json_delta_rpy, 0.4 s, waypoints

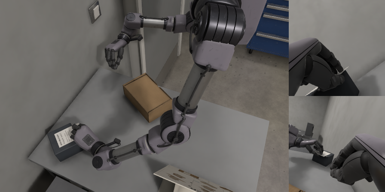R 420 -102 162, 7 67 -74, 59 57 57, 0, tips 15 41 124, 21 51 125, 5 49 125, -12 41 60, -27 39 55. L 542 214 77, 67 -48 -57, -47 33 -82, 5, tips 15 -36 124, 21 -56 126, 5 -58 125, -11 -40 66, -27 -38 60. Base. Camera 162 747 1012, 9 -62 -78, -100 -8 -5

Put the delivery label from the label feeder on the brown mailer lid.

{"right": {"position": {"x": 0.0, "y": -0.1, "z": -0.1}, "rotation": {"roll": 0.0, "pitch": 0.1, "yaw": -0.3}, "thumb": {"thumb_x": 0.5, "thumb_y": 3.0, "thumb_z": -0.9}, "index": {"index_x": 0.0, "index_y": -2.6, "index_z": -0.7}, "middle": {"middle_x": 0.0, "middle_y": -0.4, "middle_z": -0.9}, "ring": {"ring_x": 0.1, "ring_y": -0.2, "ring_z": -0.7}, "little": {"little_x": 0.3, "little_y": -0.6, "little_z": -0.3}}, "left": {"position": {"x": -0.1, "y": -0.1, "z": -0.7}, "rotation": {"roll": 0.3, "pitch": 0.3, "yaw": -0.3}, "grip": 0.00, "thumb": {"thumb_x": 1.3, "thumb_y": -14.4, "thumb_z": -5.0}, "index": {"index_x": -0.9, "index_y": 10.5, "index_z": -4.0}, "middle": {"middle_x": 0.0, "middle_y": 6.7, "middle_z": -3.3}, "ring": {"ring_x": 0.0, "ring_y": 0.0, "ring_z": -2.5}, "little": {"little_x": 0.0, "little_y": 0.0, "little_z": -2.0}}, "base": {"forward": -0.1, "left": -0.4, "turn_left": 0.1}}
